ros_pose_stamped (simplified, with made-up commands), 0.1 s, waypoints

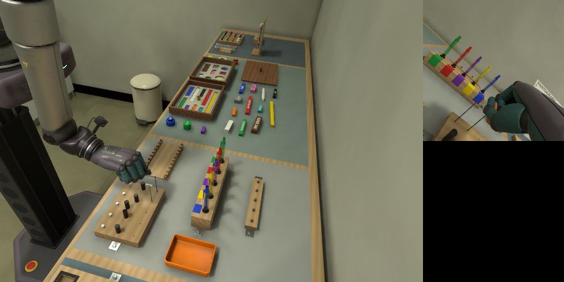R 489 -123 100, 50 -10 -86, 87 5 49, 0, tips 35 65 102, 19 43 64, 6 40 64, -10 37 58, -22 38 55. Base. Camera 752 -544 649, -16 75 -64, 97 25 5
pose: {position: {x: 0.4887, y: -0.1234, z: 0.1002}, orientation: {x: 0.674, y: 0.691, z: 0.142, w: 0.220}}
gripper: {position: 0.0000}
thumb: {thumb_x: 0.0346, thumb_y: 0.0653, thumb_z: 0.1022}
index: {index_x: 0.0192, index_y: 0.0433, index_z: 0.0636}
middle: {middle_x: 0.0056, middle_y: 0.0402, middle_z: 0.0638}
ring: {ring_x: -0.0102, ring_y: 0.0373, ring_z: 0.0584}
little: {little_x: -0.0224, little_y: 0.0378, little_z: 0.0547}
base: {forward: 0.0000, left: 0.0000, turn_left: 0.000}

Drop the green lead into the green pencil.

pose: {position: {x: 0.4873, y: -0.1236, z: 0.0933}, orientation: {x: 0.674, y: 0.691, z: 0.142, w: 0.220}}
thumb: {thumb_x: 0.0348, thumb_y: 0.0652, thumb_z: 0.1021}
index: {index_x: 0.0196, index_y: 0.0431, index_z: 0.0642}
middle: {middle_x: 0.0056, middle_y: 0.0402, middle_z: 0.0637}
ring: {ring_x: -0.0102, ring_y: 0.0373, ring_z: 0.0583}
little: {little_x: -0.0220, little_y: 0.0377, little_z: 0.0551}
base: {forward: 0.0000, left: -0.0005, turn_left: 0.000}
